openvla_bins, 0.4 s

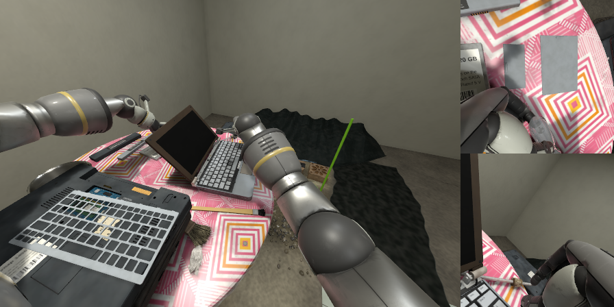R 19 -81 624, -12 46 88, 4 -88 47, 7, tips 13 25 105, 13 53 106, 6 37 62, -8 34 55, -18 33 50. L -205 -83 626, 93 8 36, 32 -64 -70, 7, tips 14 -25 104, 13 -51 105, 5 -38 52, -9 -36 47, -18 -35 43. Camera 386, 0 -79 -61

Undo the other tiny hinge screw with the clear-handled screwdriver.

128 128 128 128 128 128 22 128 128 128 128 128 128 128 128 128 128 128 128 128 128 128 129 126 129 128 128 128 0 128 128 128 128 128 128 128 128 128 128 128 128 128 128 128
